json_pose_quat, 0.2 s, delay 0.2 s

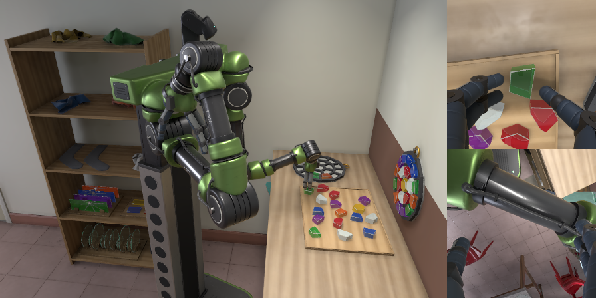R 232 -344 1447, 0 0 -100, 100 0 0, 126, tips 0 -75 146, 12 74 147, -12 74 147. L 344 501 864, 0 0 -100, -17 98 0, 44, tips 0 31 145, 12 -30 147, -12 -30 147. Base. Camera 753 -1014 1855, -45 76 -46, 87 50 -2
{"right": {"position": [0.232, -0.344, 1.447], "rotation": [0.001, -0.707, -0.707, 0.001], "gripper": 0.126, "thumb": [0.000, -0.075, 0.146], "index": [0.012, 0.074, 0.147], "middle": [-0.012, 0.074, 0.147]}, "left": {"position": [0.344, 0.501, 0.864], "rotation": [0.002, 0.087, -0.996, 0.001], "gripper": 0.044, "thumb": [0.000, 0.031, 0.145], "index": [0.012, -0.030, 0.147], "middle": [-0.012, -0.030, 0.147]}, "base": [0.000, 0.000, 0.000]}

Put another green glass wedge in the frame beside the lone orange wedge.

{"left": {"position": [0.345, 0.501, 0.849], "rotation": [0.002, 0.083, -0.997, 0.001]}}
